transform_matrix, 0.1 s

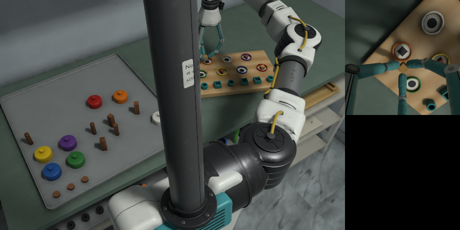R 654 -472 68, -1 1 -100, -100 9 1, 16, tips 0 -12 200, 12 7 199, -14 8 200. Base. Camera -164 134 836, 59 -33 -74, -49 -87 0
matrix: -0.092 -0.996 -0.011 0.654 -0.996 0.091 0.012 -0.472 -0.011 0.012 -1.000 0.068; gripper: 0.016; thumb: 0.000 -0.012 0.200; index: 0.012 0.007 0.199; middle: -0.014 0.008 0.200
base: 0.000 0.000 0.000

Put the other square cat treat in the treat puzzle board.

matrix: -0.109 -0.994 -0.001 0.661 -0.994 0.109 -0.003 -0.491 0.003 0.001 -1.000 0.053; gripper: 0.001; thumb: 0.000 -0.009 0.199; index: 0.010 0.006 0.198; middle: -0.011 0.006 0.199
